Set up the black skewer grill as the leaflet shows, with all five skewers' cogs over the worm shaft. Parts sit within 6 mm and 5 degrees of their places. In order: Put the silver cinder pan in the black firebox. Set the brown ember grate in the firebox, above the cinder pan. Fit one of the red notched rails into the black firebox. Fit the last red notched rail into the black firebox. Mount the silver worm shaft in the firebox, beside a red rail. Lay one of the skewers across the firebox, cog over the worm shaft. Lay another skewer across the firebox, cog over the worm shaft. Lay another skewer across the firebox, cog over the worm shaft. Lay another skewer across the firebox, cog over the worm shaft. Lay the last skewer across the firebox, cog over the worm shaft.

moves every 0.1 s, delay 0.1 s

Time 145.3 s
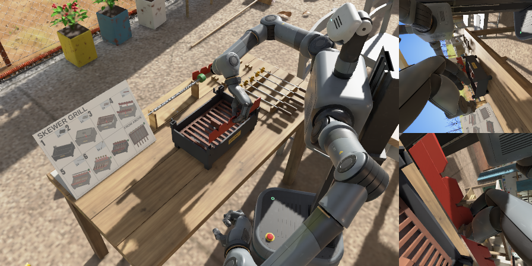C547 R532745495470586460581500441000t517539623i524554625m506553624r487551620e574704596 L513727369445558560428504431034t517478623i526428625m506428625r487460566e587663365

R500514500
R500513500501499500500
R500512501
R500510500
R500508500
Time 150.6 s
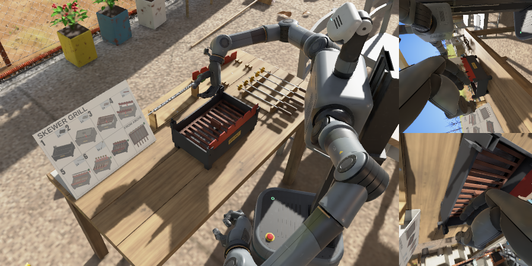C547 R493740536424520438546583470024t517526624i525567625m506567625r486567621e596713605 L513727369445558560428504431034t517478623i526428625m506428625r487460566e587663365

R491507557520492528500e526502505
R496508559524492526500e527502504
R501508560526492524500
R505509559528491521500
R508509558530490518500
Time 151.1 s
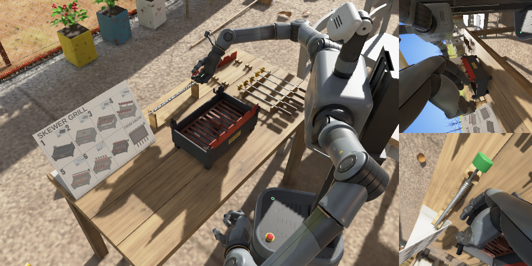C547 R490744568428510431501599514024t517526624i525567625m506567625r486567621e610715607 L513727369445558560428504431034t517478623i526428625m506428625r487460566e587662365

R511508556531489516500e522498501
R514508555532489513500e523498500
R517508552532488510500
R519507549532488508500
R520507547531488506500
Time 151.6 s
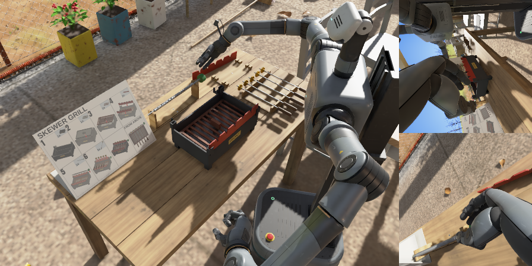C547 R497749599438535430469571563024t517526624i525567625m506567625r486567621e622712608 L513727369445558560428504431034t517478623i526428625m506428625r487460566e587662365

R519505544530488503500
R519504541529489502500e512492500
R519503537527490500500e513494499
R518503534525490499500e511494499
R517502530522491498500
